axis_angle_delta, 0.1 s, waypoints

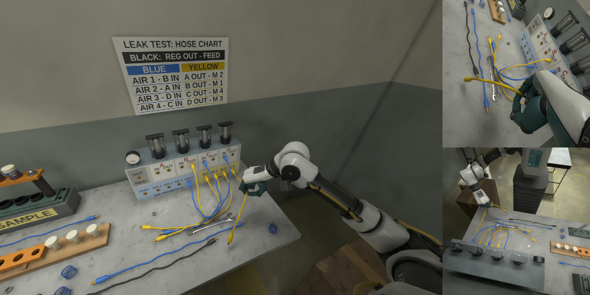R 404 -288 1022, 1 -1 -100, 64 77 0, 0, tips 16 41 107, 19 51 108, 7 45 64, -10 42 57, -22 41 52. Base. Head -22 33. Camera 84 -39 1500, 76 -31 -56, -38 -93 0

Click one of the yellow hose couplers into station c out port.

position: -0.6 0.6 0.7; rotation: 0.08 -0.31 0.95 0.5; thumb: 0.1 0.6 -0.3; index: 0.1 -0.7 -0.4; middle: 0.0 0.0 0.0; ring: 0.0 0.0 0.1; little: 0.1 -0.1 0.1
base: 0.0 0.0 0.0
head: -0.2 0.8
